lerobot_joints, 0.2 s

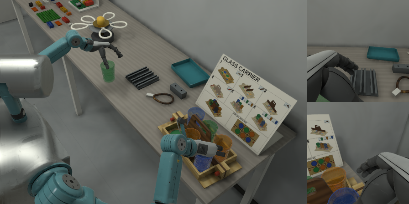R joints 48 35 -31 108 13 -86 100, 629 -261 167, 51 36 -79, 58 -81 0, 90, tips 15 -6 124, 22 99 125, 4 99 125. L joints 44 55 -14 90 66 -62 46, 615 389 202, 25 -58 -78, -91 -41 0, 96, tips 15 9 124, 21 -103 125, 4 -102 125. Torso joints 260. Base. Camera 40 -683 1086, 44 57 -70, 80 -60 1
{"right_j1.pos": 47.6, "right_j2.pos": 35.3, "right_j3.pos": -31.2, "right_j4.pos": 108.3, "right_j5.pos": 12.8, "right_j6.pos": -85.6, "right_j7.pos": 99.8, "right_grip.pos": 94, "right_thumb_x.pos": 15.0, "right_thumb_y.pos": -5.9, "right_thumb_z.pos": 124.5, "right_index_x.pos": 21.7, "right_index_y.pos": 99.0, "right_index_z.pos": 125.2, "right_middle_x.pos": 4.2, "right_middle_y.pos": 99.4, "right_middle_z.pos": 124.7, "left_j1.pos": 44.1, "left_j2.pos": 55.4, "left_j3.pos": -13.8, "left_j4.pos": 90.4, "left_j5.pos": 66.1, "left_j6.pos": -61.9, "left_j7.pos": 45.9, "left_grip.pos": 100, "left_thumb_x.pos": 14.7, "left_thumb_y.pos": 9.0, "left_thumb_z.pos": 124.0, "left_index_x.pos": 21.3, "left_index_y.pos": -103.4, "left_index_z.pos": 125.0, "left_middle_x.pos": 4.0, "left_middle_y.pos": -102.5, "left_middle_z.pos": 125.1, "t1.pos": 259.8, "forward.pos": 0.0, "left.pos": 0.0, "turn_left.pos": 0.0}

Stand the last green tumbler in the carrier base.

{"right_j1.pos": 47.9, "right_j2.pos": 36.2, "right_j3.pos": -30.8, "right_j4.pos": 112.8, "right_j5.pos": 9.3, "right_j6.pos": -94.3, "right_j7.pos": 106.0, "right_grip.pos": 93, "right_thumb_x.pos": 15.1, "right_thumb_y.pos": -5.8, "right_thumb_z.pos": 124.5, "right_index_x.pos": 21.6, "right_index_y.pos": 98.9, "right_index_z.pos": 125.3, "right_middle_x.pos": 4.3, "right_middle_y.pos": 99.6, "right_middle_z.pos": 124.7, "left_j1.pos": 44.4, "left_j2.pos": 55.8, "left_j3.pos": -12.7, "left_j4.pos": 80.5, "left_j5.pos": 68.6, "left_j6.pos": -59.1, "left_j7.pos": 37.9, "left_grip.pos": 100, "left_thumb_x.pos": 14.8, "left_thumb_y.pos": 9.3, "left_thumb_z.pos": 123.4, "left_index_x.pos": 21.2, "left_index_y.pos": -102.8, "left_index_z.pos": 124.8, "left_middle_x.pos": 4.0, "left_middle_y.pos": -102.7, "left_middle_z.pos": 125.1, "t1.pos": 260.7, "forward.pos": 0.0, "left.pos": 0.0, "turn_left.pos": 0.0}
